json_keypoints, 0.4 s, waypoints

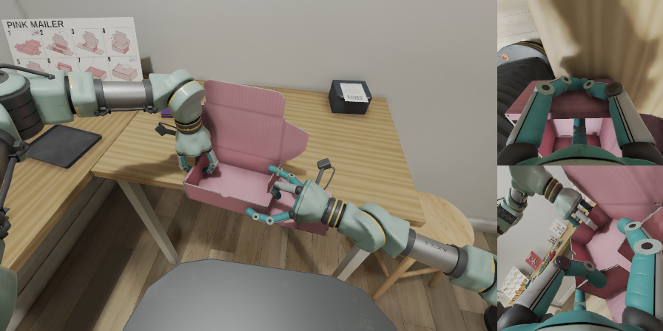R 445 29 890, 35 94 -3, 15 -9 -98, 96, tips 0 28 100, 63 30 149, -60 35 147. L 524 209 827, 1 0 -100, 95 31 1, 2, tips 0 4 144, 6 -3 142, -13 -9 142. Base. Head 8 48. Camera 99 11 1339, 66 9 -74, 14 -99 0
{"right": {"points": [402.6, -83.0, 894.2, 436.1, 34.5, 947.4, 453.8, 24.0, 833.5], "thumb": [0.0, 28.0, 100.4], "index": [63.2, 29.9, 148.6], "middle": [-60.3, 34.8, 146.6]}, "left": {"points": [522.4, 209.1, 947.0, 534.5, 212.3, 827.2, 513.6, 205.4, 826.9], "thumb": [0.0, 4.4, 144.0], "index": [5.5, -3.4, 142.2], "middle": [-13.4, -9.3, 142.0]}, "base": [0.0, 0.0, 0.000], "head": [0.140, 0.839]}

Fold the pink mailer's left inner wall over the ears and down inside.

{"right": {"points": [402.3, -82.8, 889.1, 437.2, 34.6, 944.1, 451.4, 24.4, 825.0], "thumb": [0.0, 27.0, 97.4], "index": [64.2, 45.9, 144.6], "middle": [-60.3, 34.6, 146.6]}, "left": {"points": [521.5, 206.5, 932.0, 539.3, 212.3, 812.0, 504.6, 201.2, 811.9], "thumb": [0.0, -16.6, 129.9], "index": [-17.0, 9.7, 123.8], "middle": [10.9, 6.2, 125.8]}}
